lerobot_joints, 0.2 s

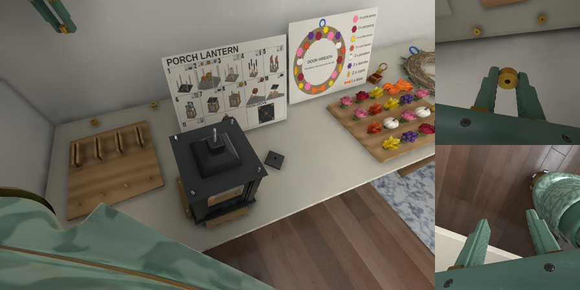R joints 94 94 -90 140 119 -104 -4, 300 -369 201, 0 0 -100, -99 12 0, 48. L joints 81 75 -42 80 131 -144 79, 458 584 356, 16 7 -98, -41 91 0, 23. Torso joints 309. Base. Head 24 55. Camera 143 29 574, 52 23 -82, 40 -92 0
{"right_j1.pos": 93.7, "right_j2.pos": 94.3, "right_j3.pos": -90.3, "right_j4.pos": 139.9, "right_j5.pos": 119.2, "right_j6.pos": -104.4, "right_j7.pos": -4.3, "right_grip.pos": 44, "left_j1.pos": 81.3, "left_j2.pos": 75.0, "left_j3.pos": -41.7, "left_j4.pos": 79.5, "left_j5.pos": 131.2, "left_j6.pos": -144.0, "left_j7.pos": 78.6, "left_grip.pos": 21, "t1.pos": 309.4, "forward.pos": 0.0, "left.pos": 0.0, "turn_left.pos": 0.0, "pan.pos": 23.6, "tilt.pos": 55.3}

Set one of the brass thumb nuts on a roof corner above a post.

{"right_j1.pos": 93.7, "right_j2.pos": 94.3, "right_j3.pos": -90.3, "right_j4.pos": 139.9, "right_j5.pos": 119.1, "right_j6.pos": -104.4, "right_j7.pos": -4.4, "right_grip.pos": 44, "left_j1.pos": 81.9, "left_j2.pos": 78.3, "left_j3.pos": -45.3, "left_j4.pos": 92.3, "left_j5.pos": 139.2, "left_j6.pos": -143.3, "left_j7.pos": 86.1, "left_grip.pos": 11, "t1.pos": 309.4, "forward.pos": -0.1, "left.pos": 0.2, "turn_left.pos": 0.0, "pan.pos": 23.7, "tilt.pos": 55.1}
